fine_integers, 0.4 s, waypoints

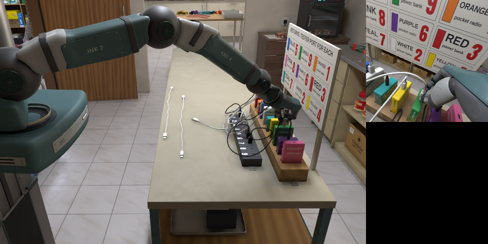R 750 399 155, 5 40 -92, 100 3 7, 0, tips 14 36 125, 16 58 126, 7 45 62. Base. Camera 473 -588 639, -8 89 -45, 100 8 -1
75016,39898,15533,-19716,-20699,-4848,0,1425,3616,12461,1607,5757,12578,664,4462,6250,0,0,0

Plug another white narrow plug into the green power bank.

75037,39929,15790,-19717,-20700,-4845,21,1614,4808,12055,1772,4549,12174,657,4405,6324,-4,0,4
